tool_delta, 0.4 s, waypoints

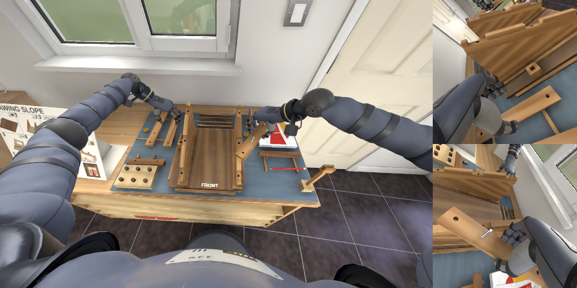R 161 415 379, -3 100 9, -80 -8 59, 35, tips 15 21 124, 21 71 125, 4 71 125, -12 71 122, -27 68 109. L -234 496 525, 1 100 -1, -100 1 5, 61, tips 15 -9 124, 21 -85 125, 4 -85 125, -13 -85 122, -27 -88 109. Base. Head 6 52. Camera 1377, 0 79 61, 100 0 0

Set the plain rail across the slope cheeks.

R516559468496496535485t500520496i499490498m500495499r500496499l500500500 L481503527498499499499t500500500i500500500m500501500r500500500l500501500 B500500500
